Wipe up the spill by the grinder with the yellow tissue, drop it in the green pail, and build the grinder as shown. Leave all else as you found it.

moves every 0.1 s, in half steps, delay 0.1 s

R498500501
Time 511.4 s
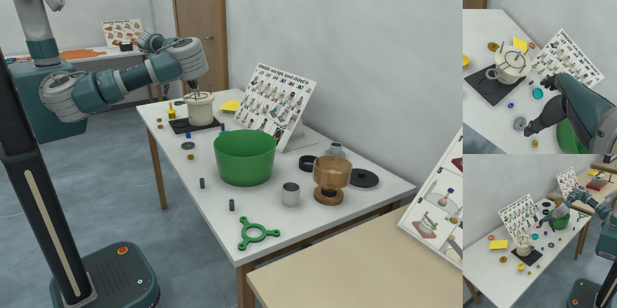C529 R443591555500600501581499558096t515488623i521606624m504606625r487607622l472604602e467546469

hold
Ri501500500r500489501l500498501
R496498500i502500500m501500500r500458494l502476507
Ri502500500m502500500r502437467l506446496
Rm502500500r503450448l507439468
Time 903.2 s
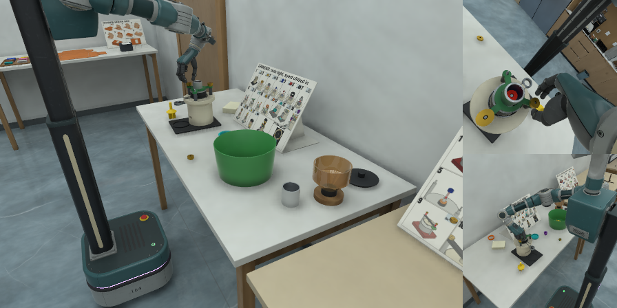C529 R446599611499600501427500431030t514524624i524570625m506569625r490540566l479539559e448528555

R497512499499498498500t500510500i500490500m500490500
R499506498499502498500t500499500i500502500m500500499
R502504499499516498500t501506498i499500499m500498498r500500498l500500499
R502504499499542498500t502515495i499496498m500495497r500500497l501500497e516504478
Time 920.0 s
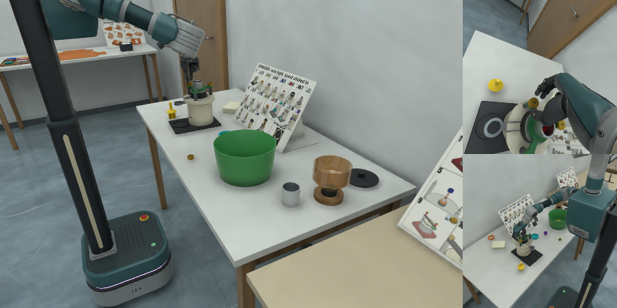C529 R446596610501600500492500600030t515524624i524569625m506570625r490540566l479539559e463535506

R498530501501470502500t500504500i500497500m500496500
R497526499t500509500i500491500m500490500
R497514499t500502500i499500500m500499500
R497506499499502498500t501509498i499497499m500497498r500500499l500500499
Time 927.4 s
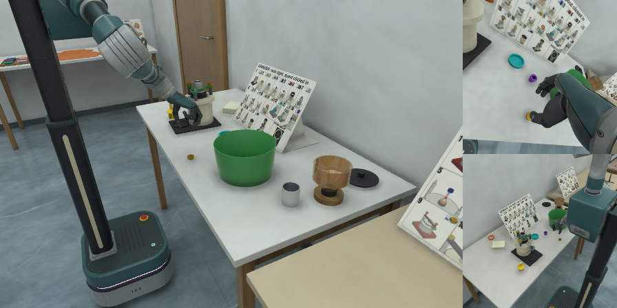C529 R454621520500600500598500519041t515519624i524575625m506575625r490541566l479539560e431534441

R501580457499514498500
R499566480499508498500
R497546495
R498520501500502500500
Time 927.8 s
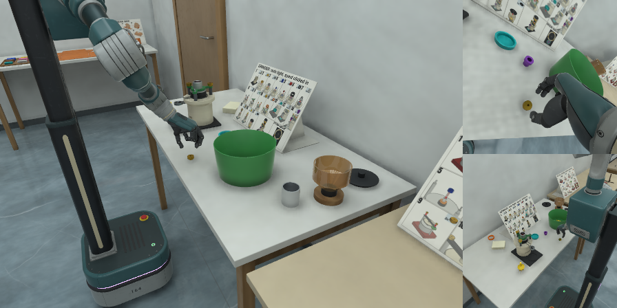C529 R455635513500600500599500511041t515519624i524575625m506575625r490541566l479539560e430538443

hold
hold
R499516503
R500532504t500502500i500498500m500497500
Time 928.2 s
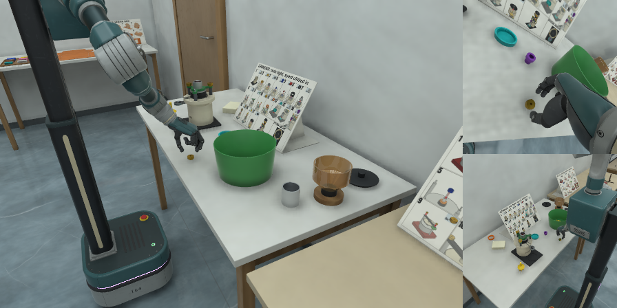C529 R455638513500600500599500510041t515519624i524575625m506575625r490541566l479539560e429541444

R500538504t500503500i500499500m500499500
R499534503t501511499i499495500m500495499r500500498l500500498
R498526501t500500501i500501500m500499500r500499500l501500500
R498518501t501508499i500496500m500495499r500500499l500500499
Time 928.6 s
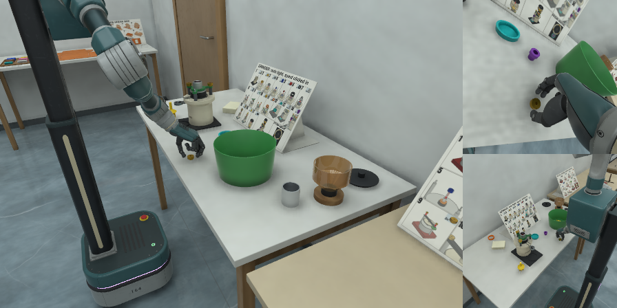C529 R455646513500600500599500510032t515525624i523572625m506572625r490541565l479539559e429545447

Rt500497501i500500501m500501501r500500501l500500501
R496508500498500501500t500497501
Rt500495501
Rt500495500
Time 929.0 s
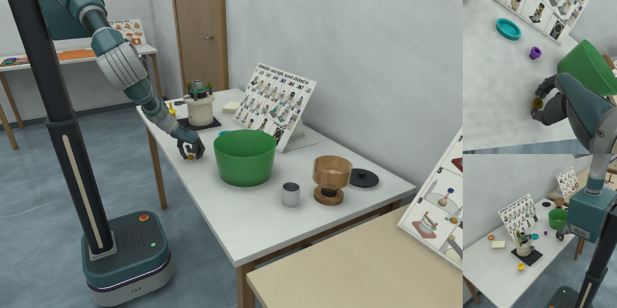C529 R456647514501600500600499510032t515524624i523571625m506572625r490540566l479539560e429545447

Rt500501500i501497500m500497500
Rt500504500i501495500m500494500
hold
Rt500505500i500494500m500494500
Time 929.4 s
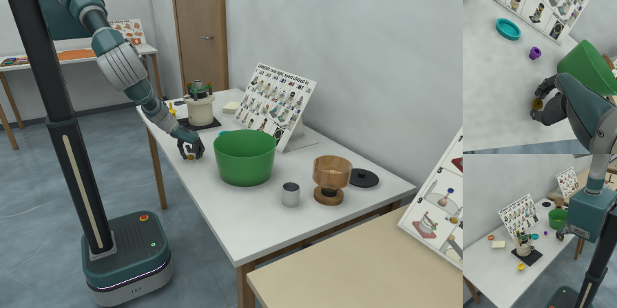C529 R456647514501600500600499510029t515525625i524570626m506567626r490540566l478539560e429545447

Rt500505500i500493500m500494500
Rt500506500i500493500m500494500
Rt500501500i500492499m500494500
Ri499490499m500500499
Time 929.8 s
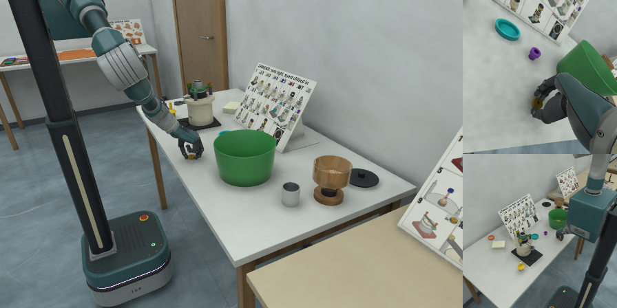C529 R456646514501600501600499510022t515527625i525566627m507562626r490540566l479539560e429545447

Ri499490499m500500499
Rt500502500i499498500m500497499
Rt501509498i499497498m500494498r500500499l500500499
Rt501515496i499495497m499492497r500500497l501500497
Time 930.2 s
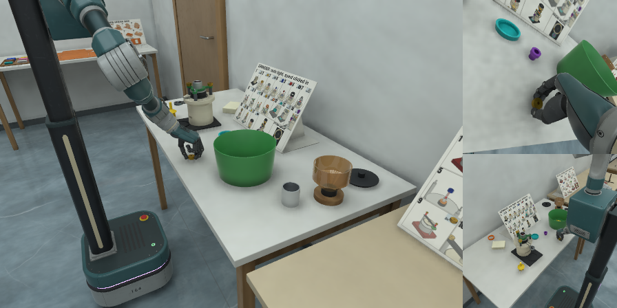C529 R456647514501600500600499510020t515527625i524562626m507562626r490540566l478539560e429545447

Rt502517495i499492497m499491497
Rr500500497l501501497
Rr500500497l501500497
Rr500500497l500500498
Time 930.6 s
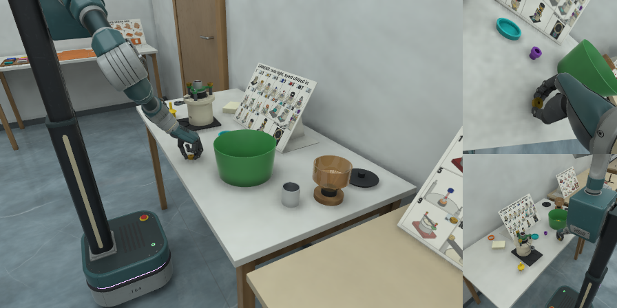C529 R456647514500600500599500510018t515528624i524561625m506562626r490540562l479540556e429545447

Rr500500497l500500498
hold
Rr500501497l500501498
hold
hold
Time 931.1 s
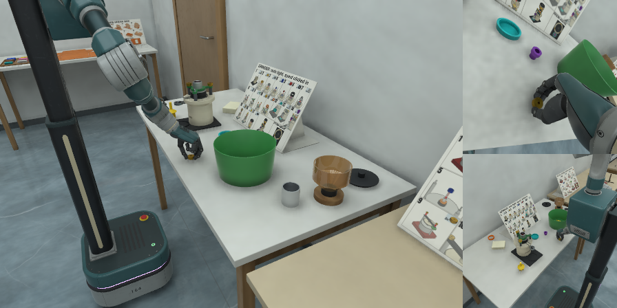C529 R456647514500600500599500510018t515528624i524561625m506561626r491541558l479540553e429545447

R495486498498494501500r499501498l500501499
R496462500498486501500e512466483
R499432503500468500500
R500416504500450500500
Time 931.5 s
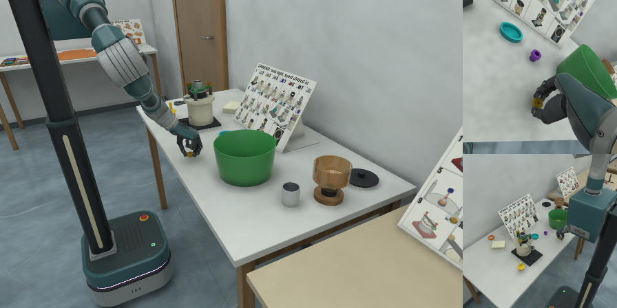C529 R455642513500600500598500517017t516528624i524561625m506561626r490542556l478541552e429542445

R500408509501440502500t500515496r500502499l500501499
R502408517501438502500
R506410526501438502500
R510414533501438502500
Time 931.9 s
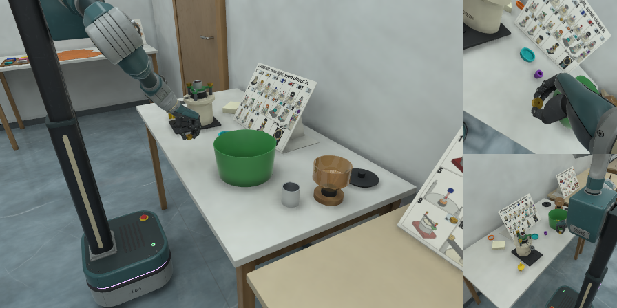C529 R456621516500600499579501562017t515528624i524561625m506561626r490543556l478542551e431521436

R513424543501438502500
R515434551501440502500
R518444563501442502500
R520454571503442501500e544488529
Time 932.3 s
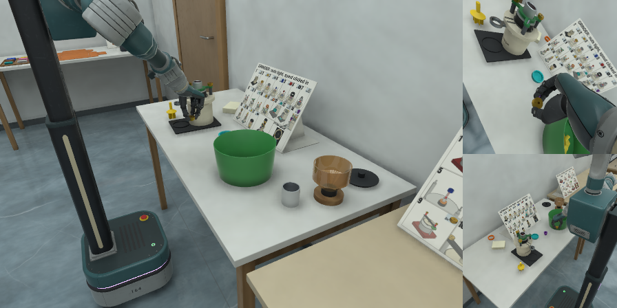C529 R459606526500600499545501589017t515528624i524561625m506561626r490543556l478542551e434515436

R521466577501442502500
R524472582501440502500
R520476588501436502500
R517476590501436502500
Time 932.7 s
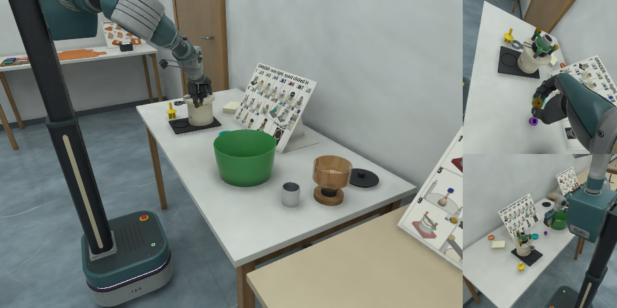C529 R465600543500600499503501600017t515528624i524561625m506561626r490543556l478542551e448515449

R508476590501436502500
R501474591501436502500
R493472591503436501500
R484470589503436501500
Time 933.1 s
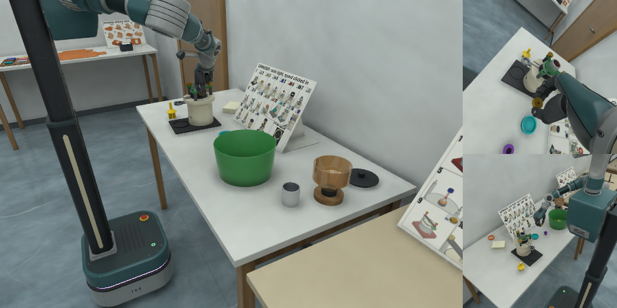C529 R466596560500600499463501593017t515528624i524561625m506561626r490543556l478542551e458517463

R474470585502436499500e538510602
R466472582500438500500e533506609
R459482579500438500500e525508611
R458494577500438500500e515512614
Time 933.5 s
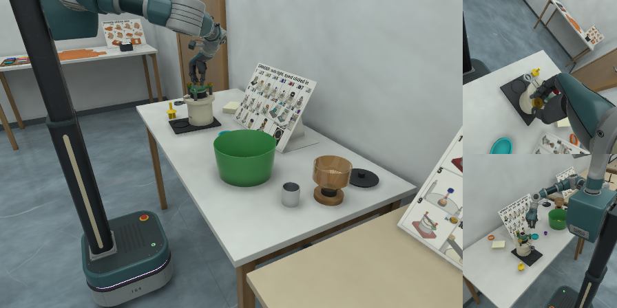C529 R461590577500600500426500567017t515528624i524561625m506561626r490543556l478542551e466520484

R466514557500452500500
R481532530500472500500
R493534504500488500500
R496516497500496500500
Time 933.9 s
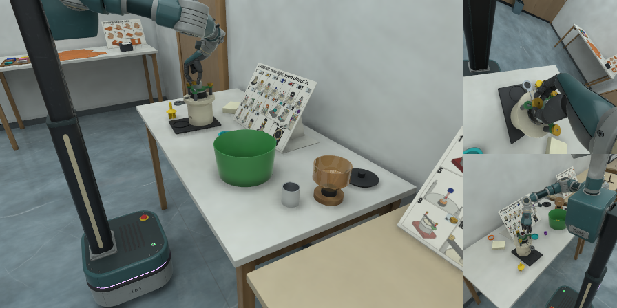C529 R456595587500600500409500541017t515528624i524561625m506561626r490543556l478542551e467524503

R497502499
hold
hold
hold
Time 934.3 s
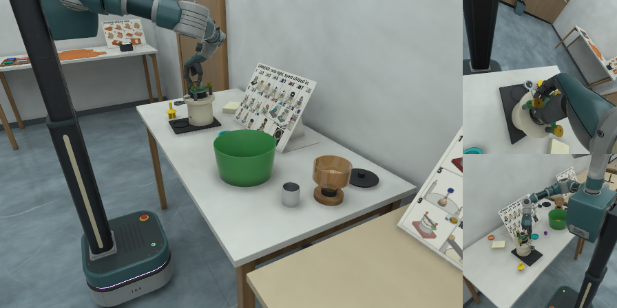C529 R456595587500600500409500541017t515528624i524561625m506561626r490543556l478542551e467525504

R495504498510500497500
R493508495519500497500
R493508495
R496506497506500499500
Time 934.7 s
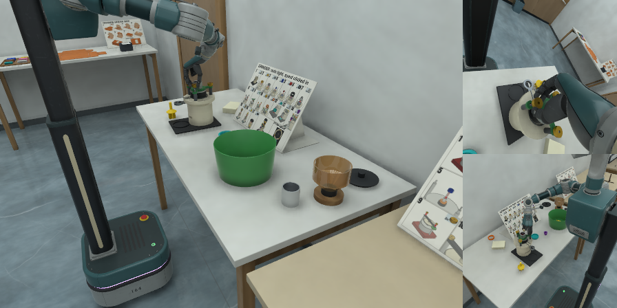C529 R455597586501600508409498541017t515528624i524561625m506561626r490543556l478542551e467526499

R496506502
R497506504
R496508502
R497512499
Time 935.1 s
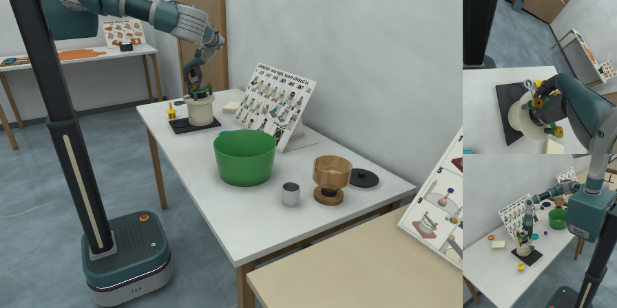C529 R455598587501600509409497541017t515528624i524561625m506561626r490543556l478542551e466527499

R497514499
R497518499
R497518499
hold
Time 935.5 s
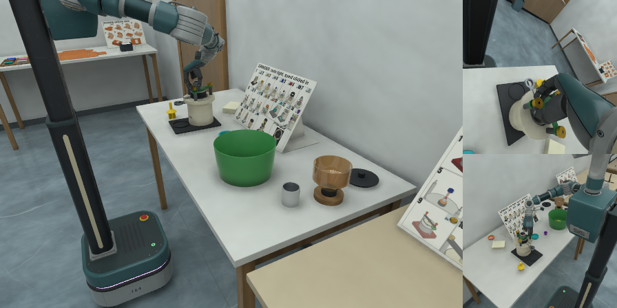C529 R455600586501600509409497541017t515528624i524560625m506561626r490543556l478542551e466529499

hold
R496502502500520500500t501518495i498492498m500491496e502494486
R496502502499542498500t501522493i498491497m500489495
R499502503499560498500t501523493i498491497
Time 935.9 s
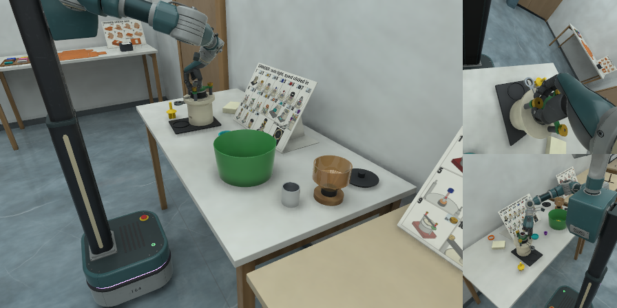C529 R455600586502600508415498553017t515528624i524560625m506560625r490543556l478542551e466527496

R499502503499570498500
R499502503500566500500i498490497
R499502503500554500500e500482473
R499502503500532500500
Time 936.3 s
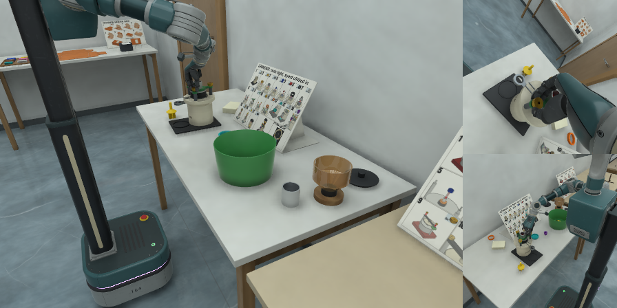C529 R455600587505600506446497584017t514528624i524560625m506560625r490543556l478542551e466525488

hold
R498502501502504499500
hold
hold
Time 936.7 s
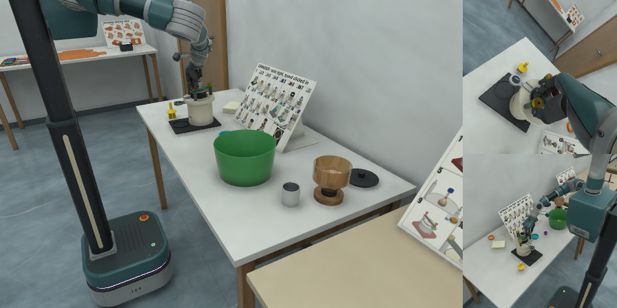C529 R455600587506600507452497587017t514528625i524560625m506560625r490543556l478542551e466524487

R504500498504498512500t501517495i498493498m500492497
R504496496507496523500t500506499i499498499m500497499
R504488496507494519500t500499500i500501500m500501500
R502482499504490507500t500498500
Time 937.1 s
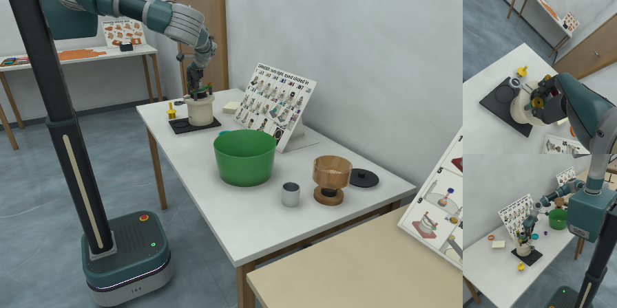C529 R456600586495599510450488586019t515528625i524562626m507563626r490543556l478542551e464527486

R500476500501482502500t500497500i500500499m500500499
R498476501500472500500t500497500i500500499m500501499
R498484501500458500500t500495500i500506500m500507500r500499501l500499501
R499494503498444501500t500497500i500508500m500507500r500499502l501497503e508506556
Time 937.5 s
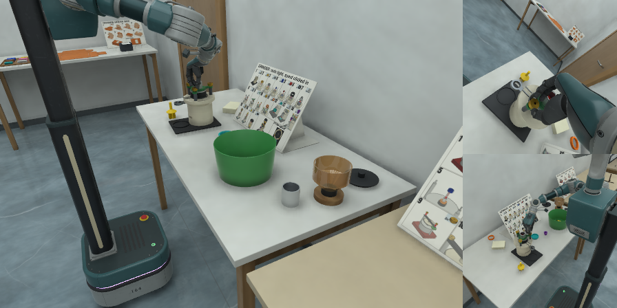C529 R456595586493599509434488574025t514524625i524564625m506565625r490543556l478542551e465527489

R500500504498426501500t500499500r500498506l501497504
R500500504500412500500t501501500r500499504l501499505e508502599
R497498504501406502500r500499506l500500503
R497498504498406501500r500499505l500500502
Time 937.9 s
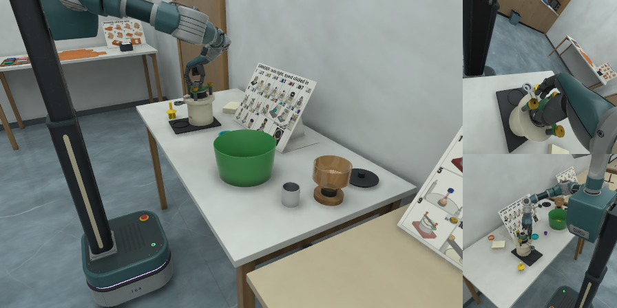C529 R456596586488599504404488524031t515523625i524570625m506570625r490541562l478540556e466528508

R497498504498406501500l500500502e488488614
R499498503498408501500
R499498503497418499500r500500501l500500502
R498502501499432498500
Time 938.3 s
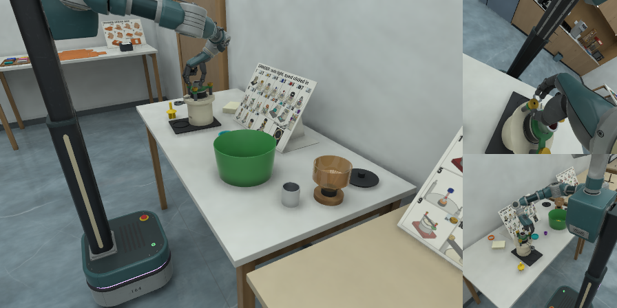C529 R456596587488599495409487461031t515524625i524570625m506570625r490540565l478539558e463526528

R497512499499450498500l501500501
R497524499499466498500l501500501e485502541
R496522502499482498500
R498514501
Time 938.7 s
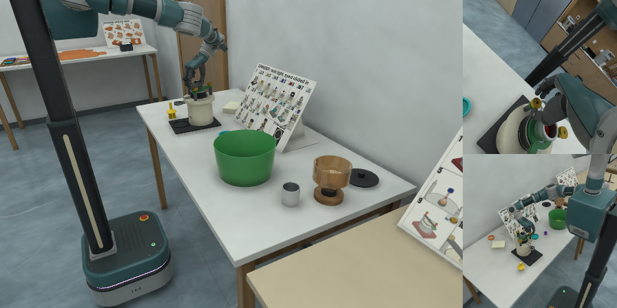C529 R456599587490599493423488437031t515524625i524570625m506570625r490540566l479539559e460526536

R497508499
hold
hold
R496498502
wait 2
Rt500506500i500495500m500494500
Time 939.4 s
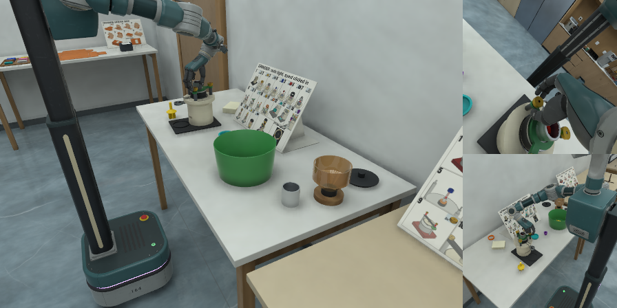C529 R456600587491599492423488437031t515524625i524570625m506570625r490540566l479539560e460527536

Rt500512500i500489500m500489500
R496498500500502500500t500506500i500494501m500495500
Rt500503498i499501499m500499498r500500499l500500499
R499500503500502500500t501510496i498499498m499496496r500500497l500500497
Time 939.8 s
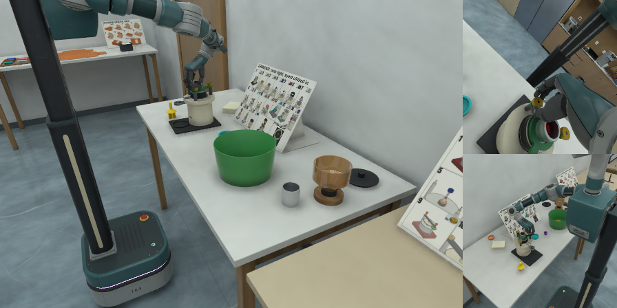C529 R456600586491599493422488438021t515529625i524565626m507566626r490540566l479539559e460527536

R499500503500506500500t502518493i498495497m499492495
R496498500500528500500t502515495i499493498r500500497l501500497
R496498497500556500500t501515495i499490497m500489496r500500497l501501498
R496498497500582500500t500513496i499491498m500490497l501501498e520510425
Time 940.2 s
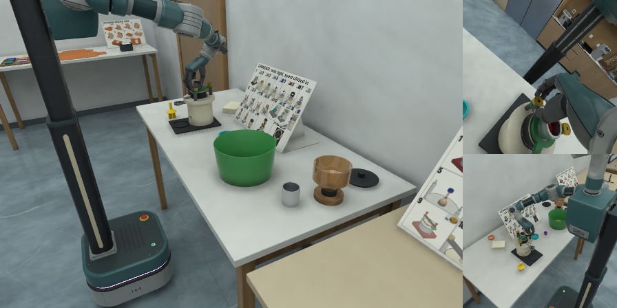C529 R456600587489599494411488455018t516532623i523565625m506566624r490540562l479540556e462528531

R496498497499600498500t500509498i499494499m500493499r500500497l500500498
R496498497499608498500t500511497m500493498l500500498
R495498498500610500500t500510497r500501497l500500498e510510374
R495500498502610499500t500513496i499494498l500501498
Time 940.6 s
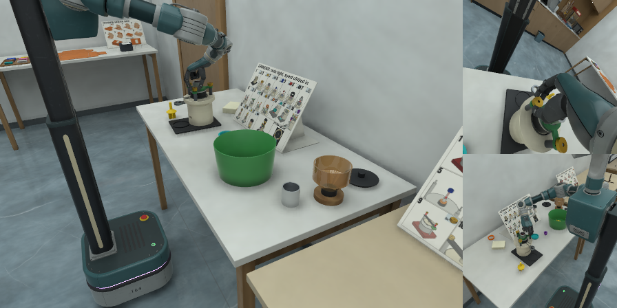C529 R456600586489599503405488528018t515531624i523564625m506565625r490540559l479540553e465530507

R496498500501608497500t501515495i499494498m500492497r500501498
R496498500499598498500t501518494i499493498m499491497r499501498l500501499e492484401
R496500502499588498500t502515495i499494498m499492497l500501499e498468429
R496500502501578497500t502511497i499496499m500494498r500501499e502458452
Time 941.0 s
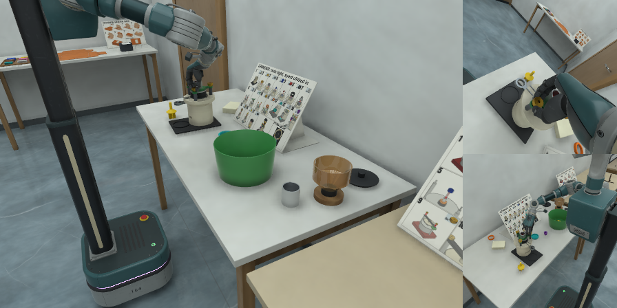C529 R456600586494599509447489584018t514532623i524564625m506565625r490542556l478541551e465527487

R498500501502566499500t501511497r500502499
R498500501502554499500e500482478
R495500503500550500500e486520473
R495500503500550500500e471556465
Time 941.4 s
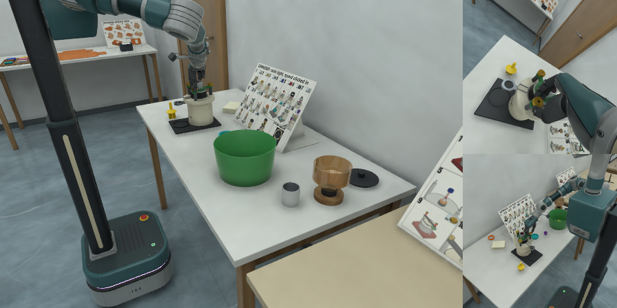C529 R455599586498599511486488598018t515531624i523564625m507565625r490543556l478542551e464524481

R495502503499556498500t501515495i499494498m499493497e455586464
R496502504499566498500t503517494m499492497
R496502504499574498500t503518494i499493498m499491497
R496502504498588496500
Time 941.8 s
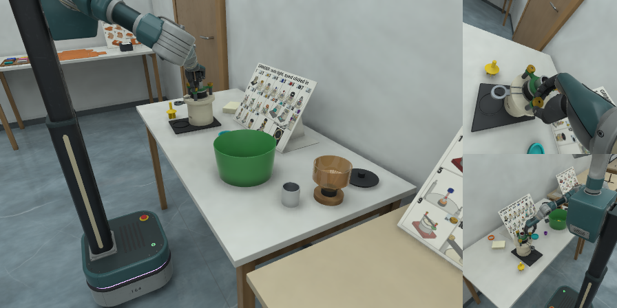C529 R455599586503599512530488595018t514531623i523563624m506565625r490543556l478542551e454541476

R496500504498602496500
R496500504498610496500
R495500507498610496500e445588595
R494500505498600496500e452568600
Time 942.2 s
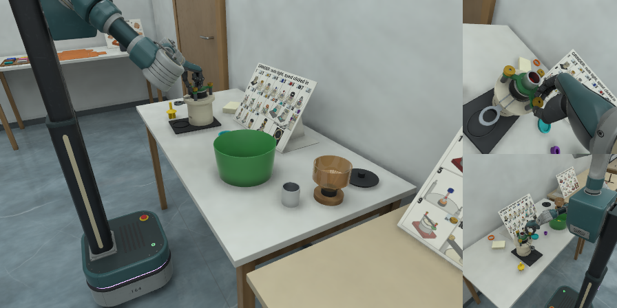C529 R455599587510599506587488548018t513531623i523563625m506565625r490543556l478542551e443561489

R496500504498582496500e459548591
R495500503497552499500
hold
hold
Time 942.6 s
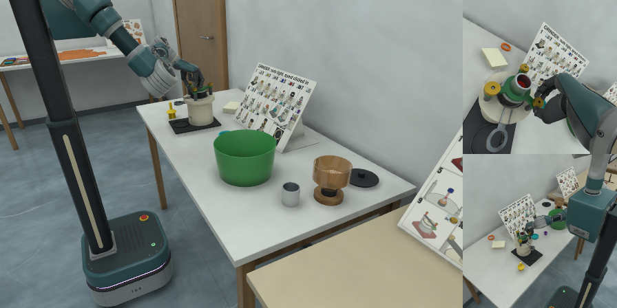C529 R455600587512599502599488510017t513532623i523563625m506565626r490543556l478542551e437568501

R497500499t504515495i499494498m500492496
R502496499497498499500t501506498i500498499m500496498
R502488499497494499500t499500500i499500500m500501500
R499478498500490500500t499499500i500501500
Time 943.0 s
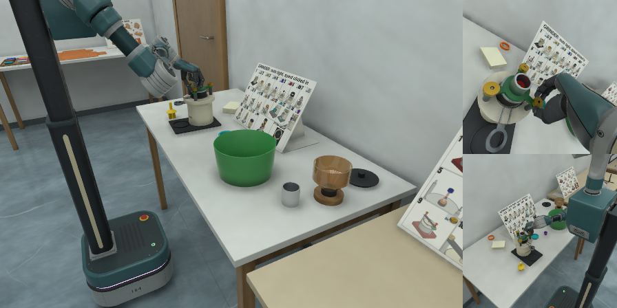C529 R455599587512599501599488512019t514530624i524564625m506565625r490543556l478542551e437568501

R499474498500482500500t499499500i500502500m500503501
R497480499500472500500t500499499i500503500m500503500
R498490501501456502500t501496500i500504500m500504500r500498504l501498502
R497498499501440502500t501495501l501498503e534458434
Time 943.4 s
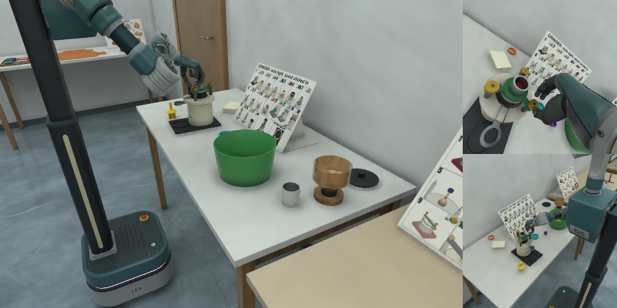C529 R456595587512599504594488533025t513528623i523567625m506569626r490543557l478541551e441564495

R498500496499422503500t501496501i500502501r500498507l500498506
R500500496499406503500t501498501m501500500
R499500498502398504500t501499500i500501500l500499503e545412421
R499500498502400504500r500500502l501500502
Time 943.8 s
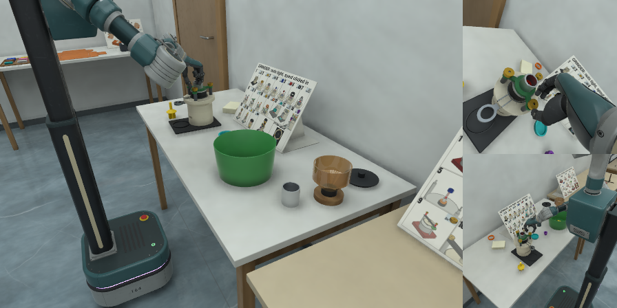C529 R455595586507599509555489583030t514524624i523569625m506570626r490541563l478539557e450550479

R500498500502412504500r500500502
R500498500504424503500r500500502l500500502
R500498500504432503500
R502498499502436504500l500500501
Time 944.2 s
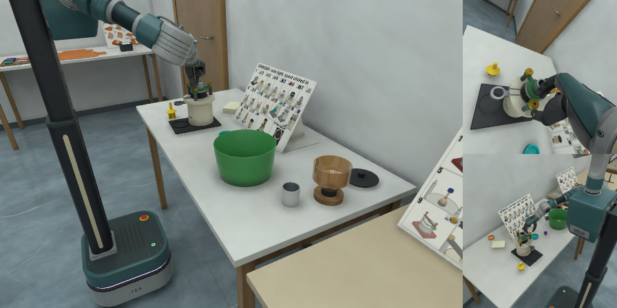C529 R455595586501599512501488599031t515524624i523570625m507570626r490541565l478539559e458534476

R503498501501438502500
R502500504501438502500
R497500504499428503500e506520542
R497498504501416502500
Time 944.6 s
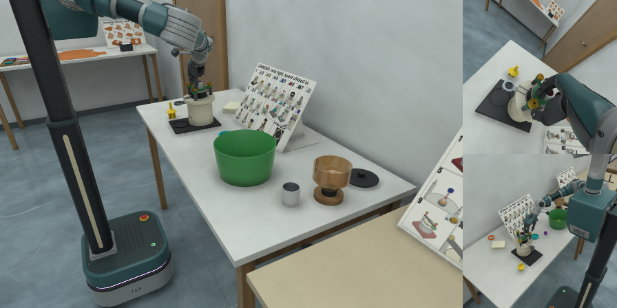C529 R456595586495599510456489589031t515524624i523570625m507570626r490541566l479539560e462529482

R496498504502406504500
R498498505501400502500
R498498505501398502500
R499500503500398500500e506492623
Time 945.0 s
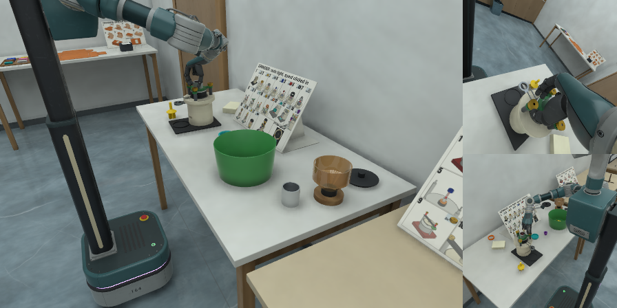C529 R456595586489599505409488539031t515524624i523570625m507570626r490541566l479539560e464533501

R499500503498398501500e502478627
R499500503497396499500
R499498503497404499500e485478613
R499498503499418498500
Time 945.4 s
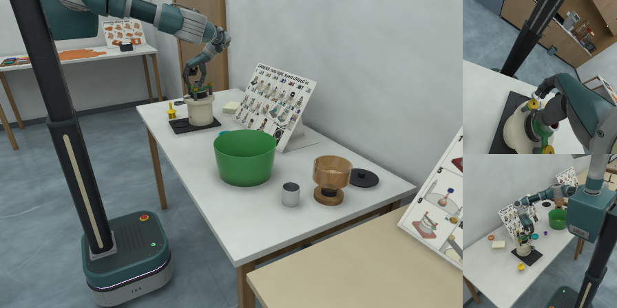C529 R456596587488599497406487469031t515524624i523570625m507570626r490541566l479539560e463529525

R498506501499438498500
R497520499497456499500
R499526498497474499500t500505500i500496500m500494499
R498520501499488498500t500511500i500490500m500488499
